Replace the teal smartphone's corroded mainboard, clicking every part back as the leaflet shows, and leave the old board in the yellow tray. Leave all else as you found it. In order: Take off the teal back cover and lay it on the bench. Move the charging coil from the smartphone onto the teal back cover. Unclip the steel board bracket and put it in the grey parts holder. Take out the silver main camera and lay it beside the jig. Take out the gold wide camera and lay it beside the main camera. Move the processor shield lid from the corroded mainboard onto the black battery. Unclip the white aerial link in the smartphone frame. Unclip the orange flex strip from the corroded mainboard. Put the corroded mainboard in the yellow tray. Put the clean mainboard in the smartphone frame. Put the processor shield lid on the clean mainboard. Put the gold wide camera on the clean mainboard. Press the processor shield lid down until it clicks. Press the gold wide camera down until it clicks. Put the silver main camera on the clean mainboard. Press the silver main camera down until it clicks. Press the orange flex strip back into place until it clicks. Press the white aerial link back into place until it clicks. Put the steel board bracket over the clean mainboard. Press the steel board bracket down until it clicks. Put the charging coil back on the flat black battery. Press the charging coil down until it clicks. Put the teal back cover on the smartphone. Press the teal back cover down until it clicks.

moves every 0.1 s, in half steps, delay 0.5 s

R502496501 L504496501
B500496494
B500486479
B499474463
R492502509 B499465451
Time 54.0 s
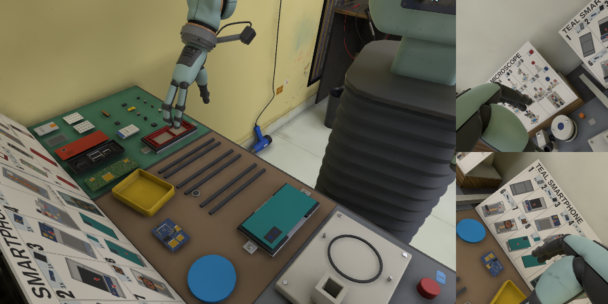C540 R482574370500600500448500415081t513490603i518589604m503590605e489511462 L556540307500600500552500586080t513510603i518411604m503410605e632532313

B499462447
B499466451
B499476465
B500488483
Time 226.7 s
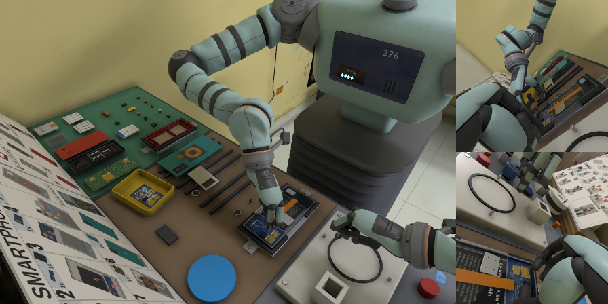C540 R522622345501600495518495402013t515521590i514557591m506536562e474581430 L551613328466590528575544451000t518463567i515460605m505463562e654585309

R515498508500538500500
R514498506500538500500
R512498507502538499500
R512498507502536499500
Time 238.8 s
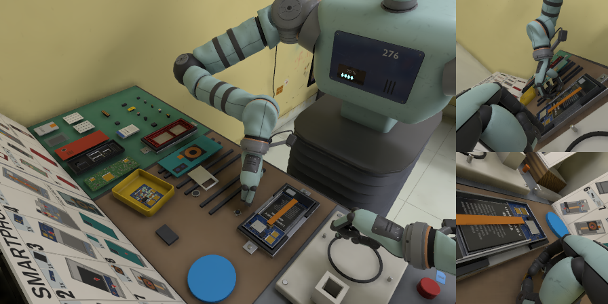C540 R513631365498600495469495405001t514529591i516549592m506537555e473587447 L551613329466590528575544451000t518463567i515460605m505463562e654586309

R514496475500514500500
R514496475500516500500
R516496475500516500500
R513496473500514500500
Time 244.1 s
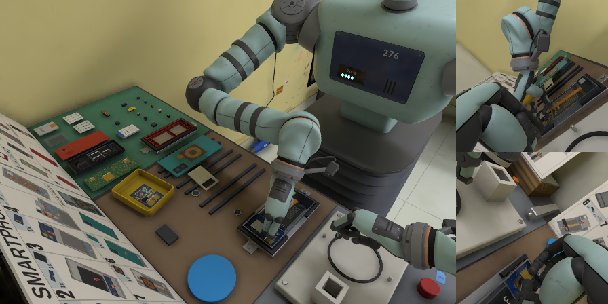C540 R524626340497600495457495410002t515529591i516550591m506537562e483588418 L551613328466590528575544451000t518463567i515460605m505463562e654586309

R501502502500474500500
R501504502
R501506502499496498500
R501504504
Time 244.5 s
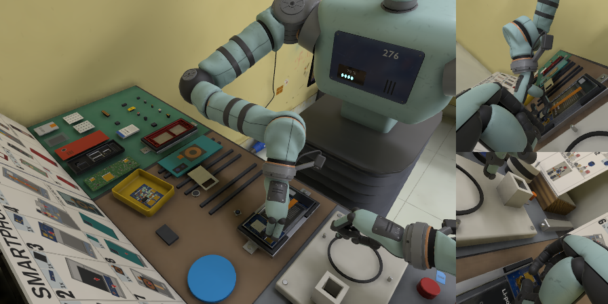C540 R524627340499600495478494403002t515529591i516550591m506537562e480587422 L551613328466590528575544451000t518463567i515460605m505463562e654585309

R499500504500500500500
hold
hold
Rt500502500i500498500
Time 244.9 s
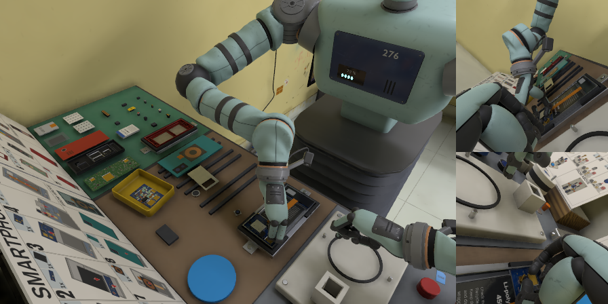C540 R524628340499600495495495400002t515529591i516550591m506537562e478585424 L551613328466590528575544451000t518463567i515460605m505463562e654585309

Rt500505500i500496501
hold
Rt500500499i500499499
Rt500503497i500497497m500500499
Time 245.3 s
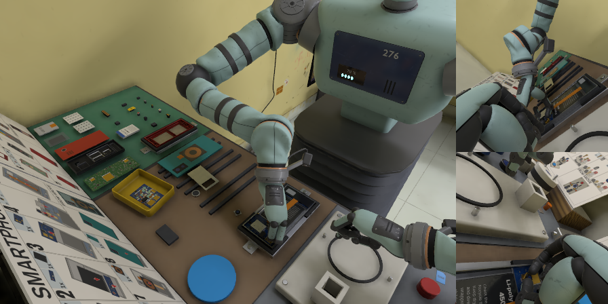C540 R524629340500600495496495400002t515529590i516550591m506537562e478586424 L551613328466590528575544451000t518463567i515460605m505463562e654585309

Ri501497497m500500497
Rt500504498i501496498
R501496502m500500497
Rm500500497
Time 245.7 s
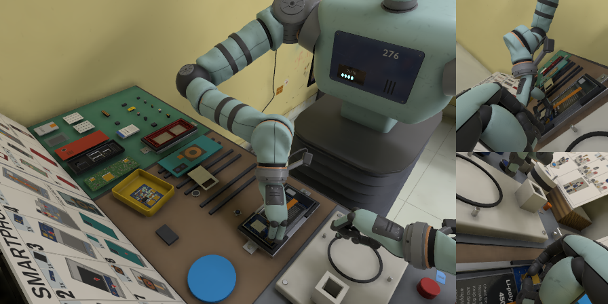C540 R524629340500600495496495400000t515530591i515549593m506537562e478586424 L551613328466590528575544451000t518463567i515460605m505463562e654585309

hold
hold
R501498502500512500500m500500498
R501498502500526500500
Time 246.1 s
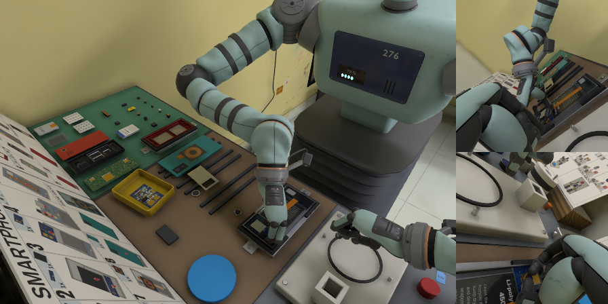C540 R524629340500600495496495400001t515530590i516549591m506537559e478586424 L551613328466590528575544451000t518463567i515460605m505463562e654585309

R501496502500530500500
R501496502500532500500
R501498504498532501500
R501498504499532502500e518510482
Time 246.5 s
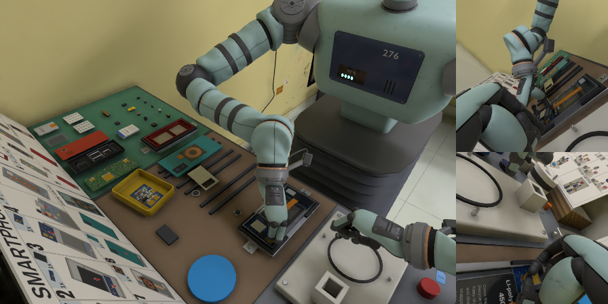C540 R524629340500600495495495400001t515530590i516549592m506537557e478586424 L551613328466590528575544451000t518463567i515460605m505463562e654585309

R501496504501532502500
R501496502500532500500
R501498502500532500500
R501498504500532500500
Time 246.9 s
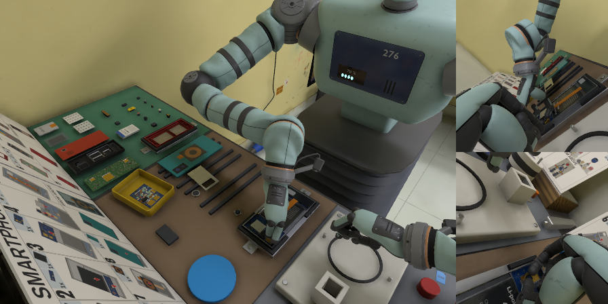C540 R524629340499600495469495405001t514530590i516549591m506537555e482590421 L551613328466590528575544451000t518463567i515460605m505463562e654585309

R501496504500532500500
R501496502501528502500
R501498502501516502500
hold
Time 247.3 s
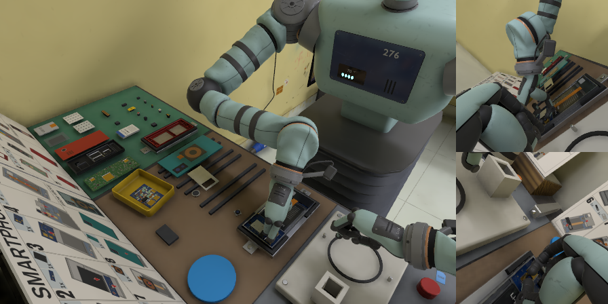C540 R524629340498600495447495416001t514530590i516549591m506537555e487593417 L551613328466590528575544451000t518463567i515460605m505463562e654585309

hold
Rt501503499i500497499
Rt500501500i500499500
Rt500499500i500501500
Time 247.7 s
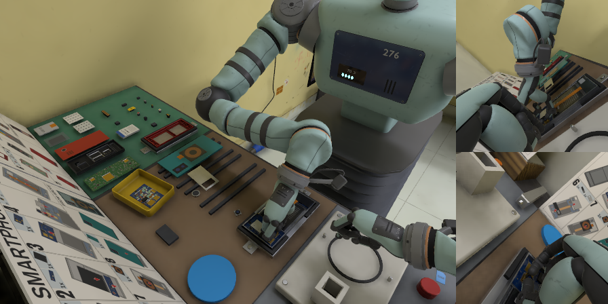C540 R524629340497600496431495427001t514530590i516549591m506537555e492596414 L551613328466590528575544451000t518463567i515460605m505463562e654585309

hold
hold
Ri500501500m500500501
R501494502t500499500m500500504
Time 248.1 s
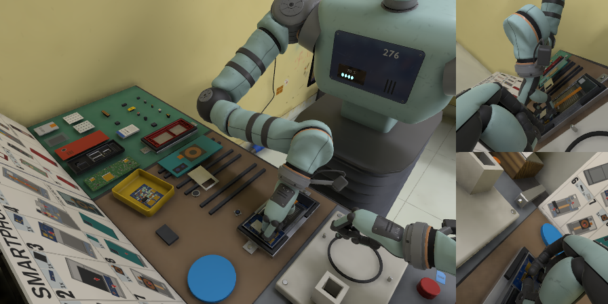C540 R524629340496600496431495427001t515530590i515549592m506537555e492596414 L551613328466590528575544451000t518463567i515460605m505463562e654585309

R501488502m500500505
R501482502m500500505
R501476504e494488493
R501478504m500500502
R499488502
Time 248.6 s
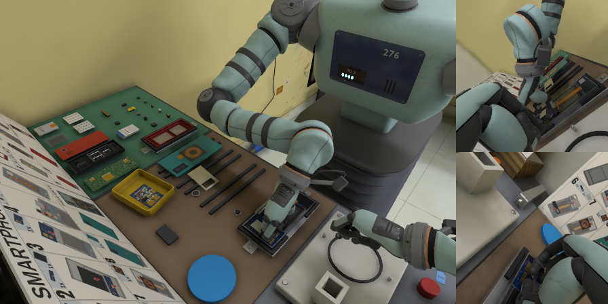C540 R524629340496600496431495427002t514529590i515550592m506537556e492596414 L551613328466590528575544451000t518463567i515460605m505463562e654585309

hold
R501496504
Rm500500501
hold
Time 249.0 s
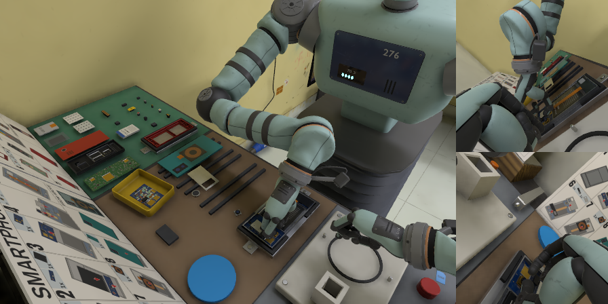C540 R525625340496600496432495427003t514528590i515550592m506537561e491595413 L551613328466590528575544451000t518463567i515460605m505463562e654585309

R494498508500496500500
R484500515500488500500
R472502525500478500500
R464504533499472498500
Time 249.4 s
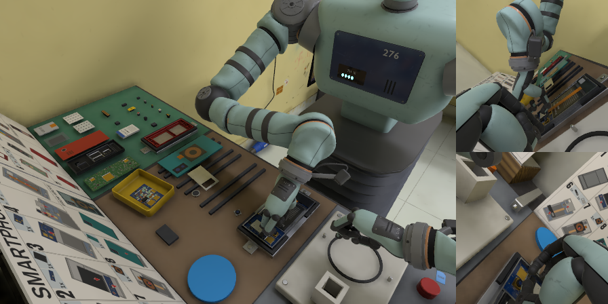C540 R524625340496600496431495427003t514528590i515550592m506537562e491595413 L551613328466590528575544451000t518463567i515460605m505463562e654585309

R461504536500470500500 L490498507
R460504534500468500500 L473502514500496500500
R460504534500468500500 L453510524499492498500
R460504534500468500500 L431514535498490499500
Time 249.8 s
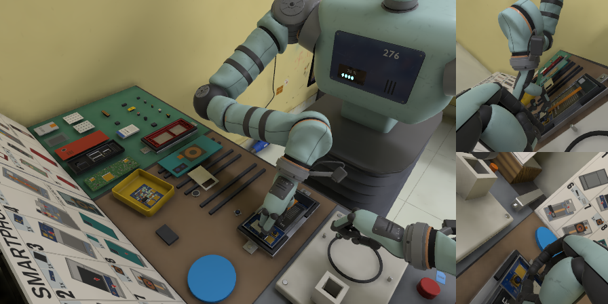C540 R523625342496600496435495425003t514528590i515550592m506537562e489594416 L551613328466590528575544451000t518463567i515460605m505463562e654585309

R464504533499472498500 L414516541498488499500
R468502528499476498500 L405516546498486499500
R478500519500482500500e483476534 L409516545498486499500
R491498511500492500500 L418516540498486499500
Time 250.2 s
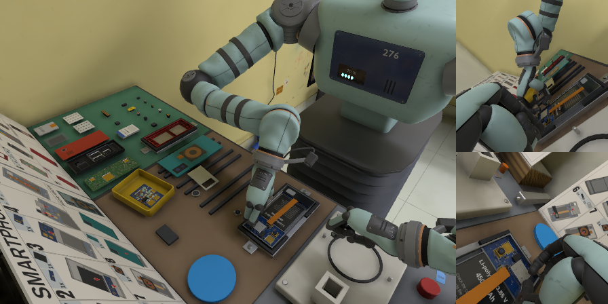C540 R513627350498600495456495410003t514528590i515550592m506537562e477589433 L547614330466590528576544453000t518463567i515460605m505463562e649588308

L440520530498490499500
L470526517498494501500
L491526507
L501518502
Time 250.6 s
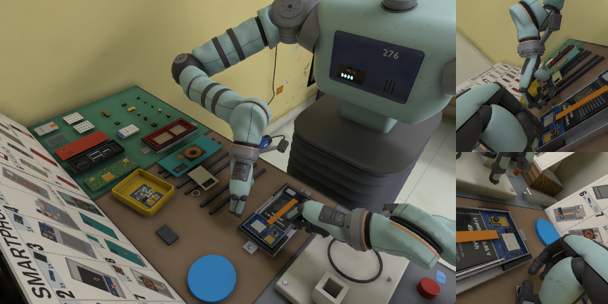C540 R507628355499600495474495404003t514528590i515550592m506537562e473585443 L530618338465591525580542458000t518463567i515460605m505463562e635592307

L502510501
L504506501
L504506499
L504510499
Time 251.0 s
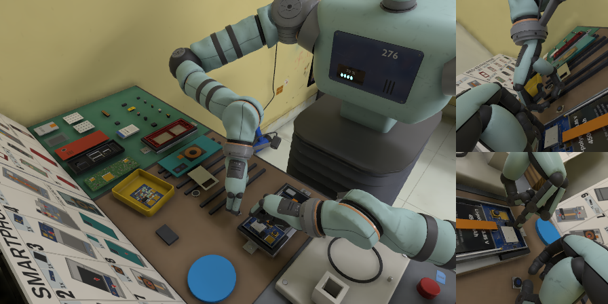C540 R505628356499600495477495403003t514528590i515550592m506537562e471583445 L517624344465591521584541464000t518463567i515460605m505463562e622598311

L504514499
L504516499
L502518499i500503499
hold
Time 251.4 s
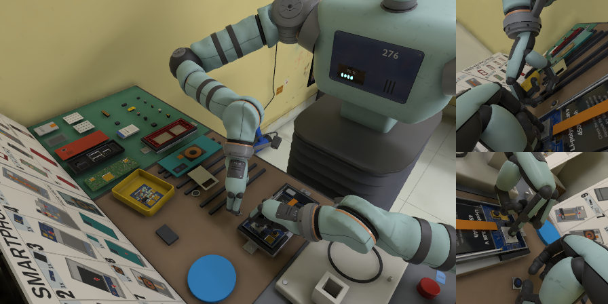C540 R505628356499600495477495403003t514528590i515550592m506537562e471583445 L517626344464591521584541464000t518463567i514459605m505463562e623598311

hold
Li501505498
L500516500i501506498
L500512500
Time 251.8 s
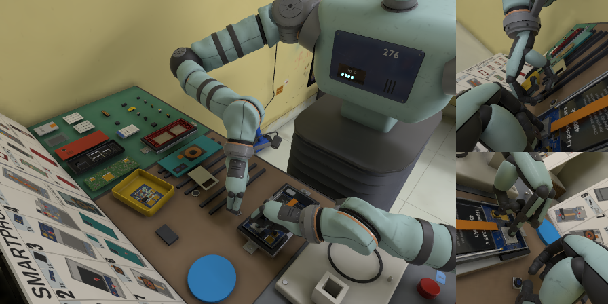C540 R505628357499600495477495403003t514528590i515550592m506537562e471583445 L518627344463591521583542464000t518463567i514457605m505463562e623599311

L498510501i501508497
L498508501i501506498
L500504500i501506498
L500502500i501506498
L500500500i501506498
L501496502i501506498
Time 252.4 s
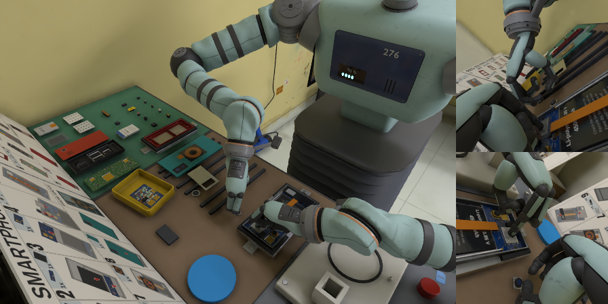C540 R505628356499600495477495403003t514528590i515550592m506537562e471583445 L518627344463591521583542464000t518463567i514457606m505463562e624599311

L501494502
L501492502
L501486502i500503499
L501480502i500501500
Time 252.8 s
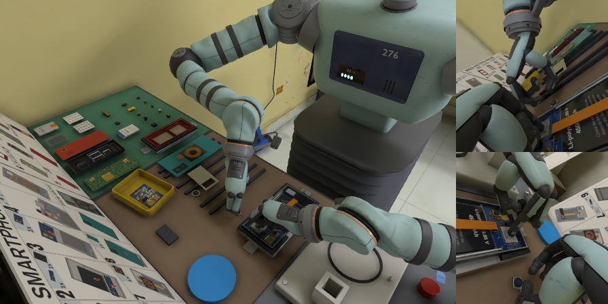C540 R505628356499600495477495403003t514528590i515550592m506537562e471583445 L517626344464591521584541464000t518463567i514460605m505463562e623598311

L502478501i500499500
L502476501
L501480502
Li500498501
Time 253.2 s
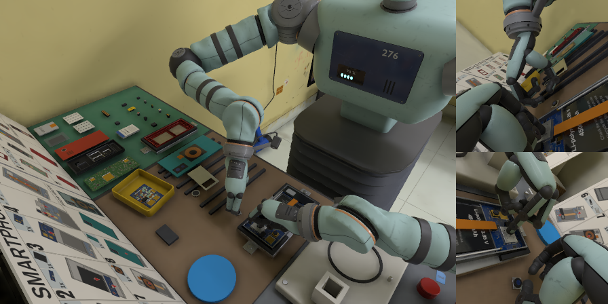C540 R505628356499600495477495403003t514528590i515550592m506537562e471583445 L517626344465591521584541464000t518463567i515463603m505463562e622598311

Li500499500
Li500499501
Li499497501
Li499498501
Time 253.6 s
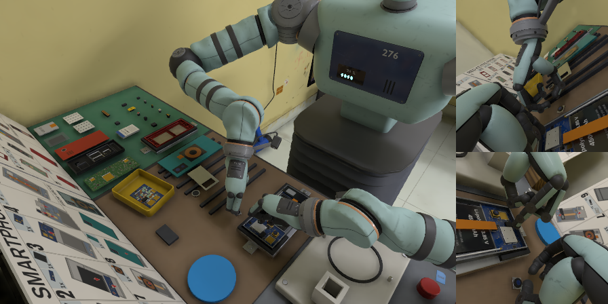C540 R505628356499600495477495403003t514528590i515550592m506537562e471583445 L517621344464591521584541464000t518464568i515463603m505463562e622596309

Li499498501
R502500499
hold
R502498501
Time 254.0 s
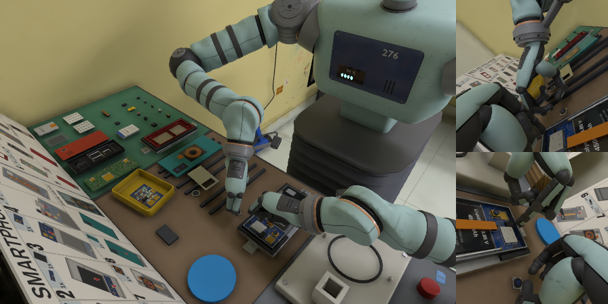C540 R505628356499600495477495403003t514528590i515550592m506537562e471583445 L517621344464591521584541464000t518463567i515462604m505463562e622596309

L502496501
hold
L504498501
L515496496
L528496488
L537498483
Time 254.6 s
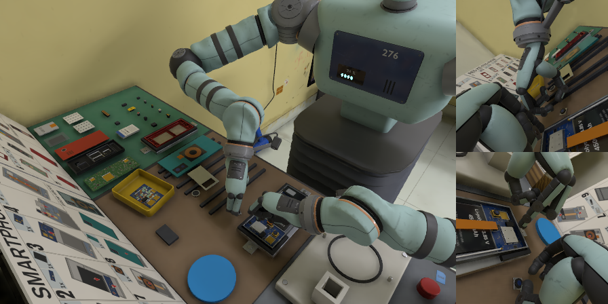C540 R505628356499600495477495403003t514528590i515550592m506537562e472583445 L517621344464591521584541464000t518463567i514460605m505463562e622596309

L539502485
L526514490
L510522497
L502518499
L501510502
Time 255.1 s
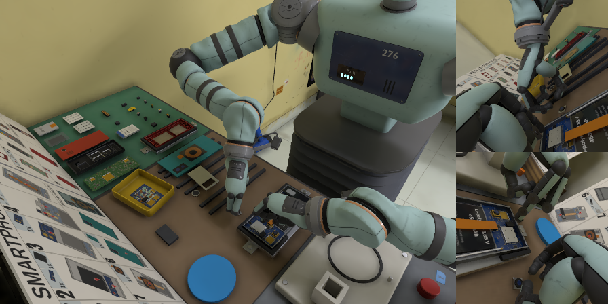C540 R505628356499600495477495403003t514528590i515550592m506537562e472583445 L520620342464591521584541464000t518463567i514460605m505463562e625595309

L502504501
L504502501
L504504501
L502504501
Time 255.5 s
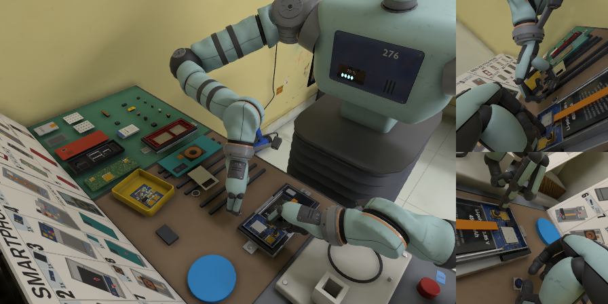C540 R505628356499600495477495403003t514528590i515550592m506537562e472583445 L525623340464591521584541464000t518463567i514460605m505463562e631595309

L502506501
L502510501
L502510501i500502499
L504512501
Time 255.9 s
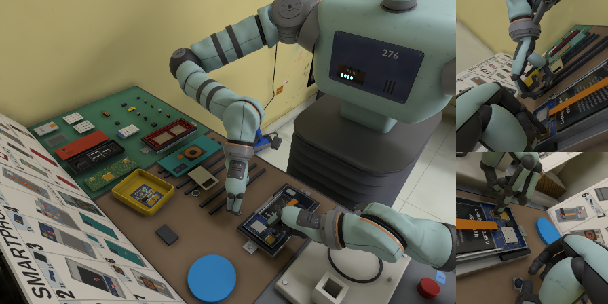C540 R505628356499600495477495403003t514528590i515550592m506537562e472583445 L525625340464591521584541464000t518463567i514459605m505463562e632596309

L504514499i501503499
Li500502499
hold
Li500503499
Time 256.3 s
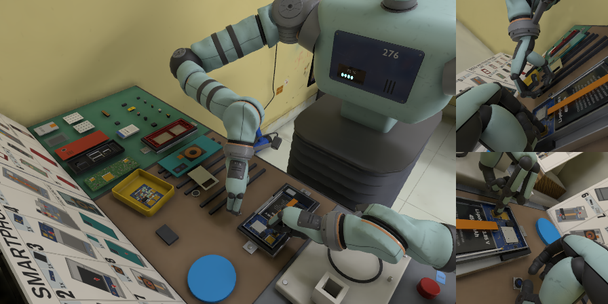C540 R505628356499600495477495403003t514528590i515550592m506537562e472583445 L526626339464591521584541464000t518463567i514458605m505463562e632596309

L501508502
L501506502i501504499
L501502502499500498500
L501500502i501504498
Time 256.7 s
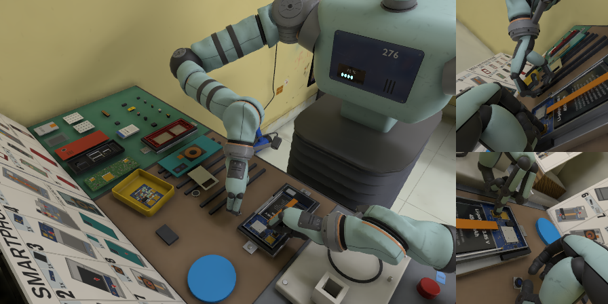C540 R505628356499600495477495403003t514528590i515550592m506537562e472584445 L526626339464591521583542464000t518463567i514457605m505463562e632596310

L499496502i501506498
L499494502
L499492502
L502486501
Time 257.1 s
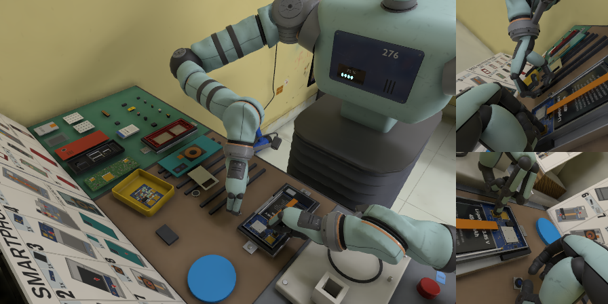C540 R505628356499600495477495403003t514528590i515550592m506537562e472584445 L526626339464591521584541464000t518463567i514458605m505463562e632596309

L510474499500502500500i500502499
L521464494500504500500i500499500
L548464480501510502500e543478492
L576468468503514503500
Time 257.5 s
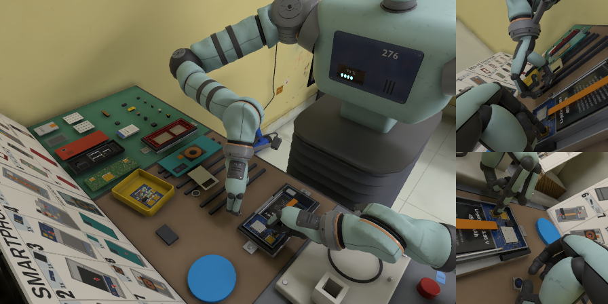C540 R505628356499600495477495403003t514528590i515550592m506537562e471584445 L525625340465591521584541464000t518463567i515462604m505463562e631596309

L588470464503516503500i500499500
L583472464501518504500
L567476472501514502500
L546482480502510501500
